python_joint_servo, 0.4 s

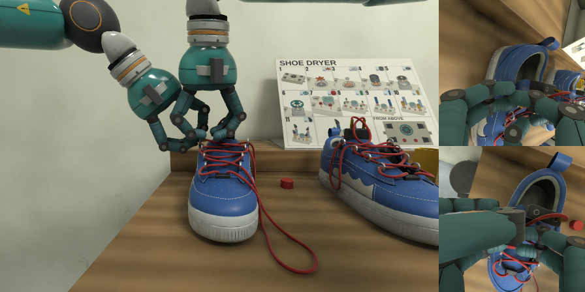R joints 119 39 -73 98 -99 90 -25, 526 18 112, 28 2 -96, 33 -94 8, 9, tips 0 -14 130, 12 13 131, -12 12 131. L joints 96 66 -61 112 -97 52 -6, 553 43 103, 32 -58 -75, 14 -76 64, 0, tips 0 6 128, 12 -5 130, -12 -6 130. Torso joints 379. Base. Head 0 10. Camera 188 0 159, 98 0 -17, 0 -100 0
right.servo_j([2.074, 0.689, -1.266, 1.714, -1.728, 1.575, -0.444])
right.gripper.move(0.009)
right.move_thumb(0.000, -0.014, 0.130)
right.move_index(0.012, 0.013, 0.131)
right.move_middle(-0.012, 0.012, 0.131)
left.servo_j([1.678, 1.154, -1.068, 1.957, -1.686, 0.912, -0.098])
left.gripper.move(0.000)
left.move_thumb(0.000, 0.006, 0.128)
left.move_index(0.012, -0.005, 0.130)
left.move_middle(-0.012, -0.006, 0.130)
torso.move(0.379)
base.move(0.000, 0.000, 0.000)
head.move(0.000, 0.175)

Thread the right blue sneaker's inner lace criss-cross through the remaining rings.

right.servo_j([2.055, 0.779, -1.303, 1.948, -1.942, 1.501, -0.409])
right.gripper.move(0.013)
right.move_thumb(0.000, -0.016, 0.130)
right.move_index(0.012, 0.015, 0.131)
right.move_middle(-0.012, 0.014, 0.131)
left.servo_j([1.708, 1.147, -1.094, 2.027, -1.857, 0.975, 0.098])
left.move_thumb(0.000, 0.005, 0.127)
left.move_index(0.012, -0.004, 0.129)
left.move_middle(-0.012, -0.005, 0.129)
head.move(0.002, 0.175)
